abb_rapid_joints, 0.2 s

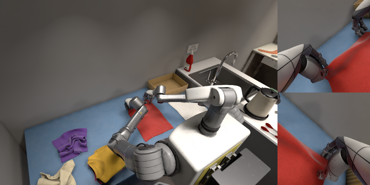R joints 44 43 -64 81 30 -45 53, 750 -248 21, 4 1 -100, 99 15 4, 43, tips 14 21 134, 25 80 135, 6 81 135, -12 81 131. L joints 44 9 -55 76 4 -70 63, 714 -41 56, 10 0 -100, -99 7 -10, 0, tips 18 -46 131, 24 -63 135, 6 -62 134, -12 -58 131. Torso joints 796. Base. Camera -120 446 1081, 63 -42 -66, -52 -85 5
T_ROB_R: MoveAbsJ [44.4,43.2,-63.5,80.9,30.2,-44.9,53.3], vmax, fine, tool0;
T_ROB_R: g_MoveTo 43.1;
T_ROB_R: Set_thumb [13.7,21.1,133.9];
T_ROB_R: Set_index [24.8,80.2,135.2];
T_ROB_R: Set_middle [6.3,80.6,135.2];
T_ROB_R: Set_ring [-11.7,81.1,131.0];
T_ROB_L: MoveAbsJ [44.0,8.9,-54.8,76.3,3.6,-70.4,62.8], vmax, fine, tool0;
T_ROB_L: g_MoveTo 0.4;
T_ROB_L: Set_thumb [18.1,-46.1,131.3];
T_ROB_L: Set_index [24.3,-63.2,134.9];
T_ROB_L: Set_middle [5.8,-62.2,134.4];
T_ROB_L: Set_ring [-11.6,-58.4,131.2];
Set_torso [796.2];
Set_base [0.0,0.0,0.0];

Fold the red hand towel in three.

T_ROB_R: MoveAbsJ [44.3,43.0,-63.6,80.5,30.1,-44.6,53.3], vmax, fine, tool0;
T_ROB_R: g_MoveTo 43.3;
T_ROB_R: Set_thumb [13.4,20.8,133.5];
T_ROB_R: Set_index [24.8,79.9,135.2];
T_ROB_R: Set_middle [6.2,80.8,135.1];
T_ROB_R: Set_ring [-11.6,80.5,130.9];
T_ROB_L: g_MoveTo 0.1;
T_ROB_L: Set_thumb [19.0,-62.0,124.3];
T_ROB_L: Set_index [23.1,-51.0,130.5];
T_ROB_L: Set_middle [6.2,-56.6,132.3];
T_ROB_L: Set_ring [-11.6,-58.3,131.2];
Set_base [0.1,0.0,0.0];
